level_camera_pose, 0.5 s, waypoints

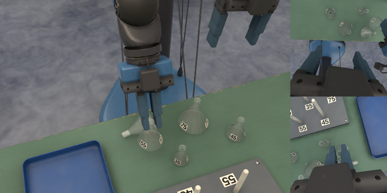R 13 499 367, 12 86 -49, -97 0 -24, 14. L 172 386 487, -11 99 -5, -97 -12 -23, 75. Camera 1439, 0 76 65, 100 0 0
R503625342512586451403500476014 L543597372489599495403488477075

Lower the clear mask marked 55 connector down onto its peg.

R506603340532585458405526480009 L544599363459589480416455470075
